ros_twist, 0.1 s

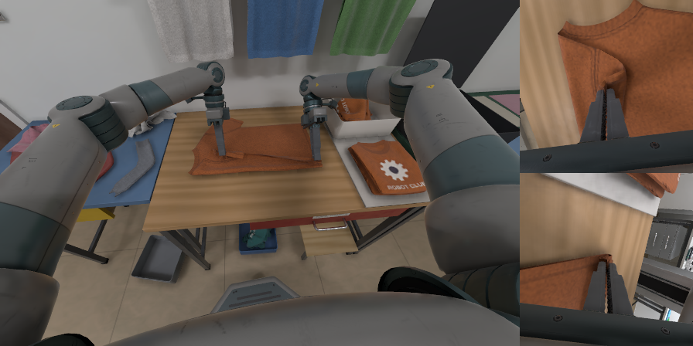R 558 -301 29, -76 4 -65, -65 4 76, 5. L 641 46 32, -37 2 -93, 93 -6 -37, 4. Base. Camera 131 -14 537, 60 -10 -79, -17 -99 0

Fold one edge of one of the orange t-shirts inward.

right_twist: {linear: {x: -0.004, y: -0.002, z: 0.009}, angular: {x: 0.00, y: -0.04, z: 0.00}}
right_gripper: {position: 0.007}
left_twist: {linear: {x: -0.019, y: 0.005, z: 0.041}, angular: {x: 0.00, y: -0.04, z: 0.00}}
left_gripper: {position: 0.000}
cmd_vel: {linear: {x: 0.000, y: 0.000}, angular: {z: 0.00}}
